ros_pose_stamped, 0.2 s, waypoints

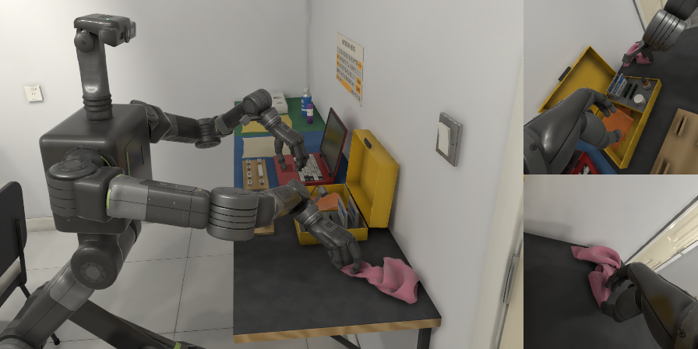R 609 -85 20, 21 -16 -96, 75 -61 26, 27, tips 16 28 124, 24 70 126, 7 70 126, -10 40 66, -21 39 60. L 483 235 162, 7 -5 -100, -86 50 -9, 33, tips 15 -23 125, 24 -71 125, 6 -71 125, -10 -40 66, -21 -39 60. Base. Camera 460 -1028 713, -5 91 -41, 100 3 -5
right_pose: {position: {x: 0.6088, y: -0.0852, z: 0.0199}, orientation: {x: 0.894, y: 0.427, z: 0.059, w: 0.119}}
right_gripper: {position: 0.0269}
right_thumb: {thumb_x: 0.0160, thumb_y: 0.0277, thumb_z: 0.1237}
right_index: {index_x: 0.0239, index_y: 0.0696, index_z: 0.1255}
right_middle: {middle_x: 0.0066, middle_y: 0.0695, middle_z: 0.1257}
right_ring: {ring_x: -0.0098, ring_y: 0.0402, ring_z: 0.0658}
right_little: {little_x: -0.0214, little_y: 0.0387, little_z: 0.0600}
left_pose: {position: {x: 0.4832, y: 0.2348, z: 0.1623}, orientation: {x: -0.497, y: 0.867, z: -0.040, w: 0.020}}
left_gripper: {position: 0.0328}
left_thumb: {thumb_x: 0.0146, thumb_y: -0.0230, thumb_z: 0.1246}
left_index: {index_x: 0.0236, index_y: -0.0709, index_z: 0.1254}
left_middle: {middle_x: 0.0062, middle_y: -0.0706, middle_z: 0.1250}
left_ring: {ring_x: -0.0098, ring_y: -0.0402, ring_z: 0.0660}
left_little: {little_x: -0.0210, little_y: -0.0391, little_z: 0.0595}
base: {forward: 0.0000, left: 0.0000, turn_left: 0.000}

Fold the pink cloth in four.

right_pose: {position: {x: 0.6031, y: -0.0836, z: 0.0186}, orientation: {x: 0.900, y: 0.421, z: 0.048, w: 0.102}}
right_gripper: {position: 0.0354}
right_thumb: {thumb_x: 0.0138, thumb_y: 0.0192, thumb_z: 0.1249}
right_index: {index_x: 0.0239, index_y: 0.0690, index_z: 0.1255}
right_ring: {ring_x: -0.0100, ring_y: 0.0401, ring_z: 0.0659}
right_little: {little_x: -0.0208, little_y: 0.0388, little_z: 0.0601}
left_pose: {position: {x: 0.4830, y: 0.2354, z: 0.1619}, orientation: {x: -0.497, y: 0.867, z: -0.040, w: 0.020}}
left_gripper: {position: 0.0320}
left_thumb: {thumb_x: 0.0148, thumb_y: -0.0233, thumb_z: 0.1246}
left_index: {index_x: 0.0236, index_y: -0.0703, index_z: 0.1253}
left_middle: {middle_x: 0.0061, middle_y: -0.0707, middle_z: 0.1249}
left_ring: {ring_x: -0.0098, ring_y: -0.0403, ring_z: 0.0655}
left_little: {little_x: -0.0216, little_y: -0.0393, little_z: 0.0599}
base: {forward: -0.0009, left: 0.0002, turn_left: 0.000}
